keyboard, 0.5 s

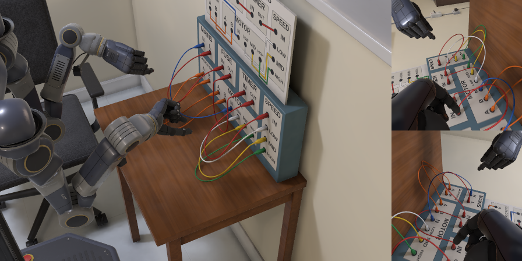R -61 908 984, 83 50 24, -28 0 96, 18, tips 15 24 125, 15 70 126, 6 44 74, -9 40 66, -21 39 60. L -185 908 1257, 72 50 47, -55 0 84, 19, tips 15 -24 124, 15 -71 126, 6 -44 74, -10 -40 66, -22 -39 60. Base. Camera 1120, -2 69 73, 100 3 0

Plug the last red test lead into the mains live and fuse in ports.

esc
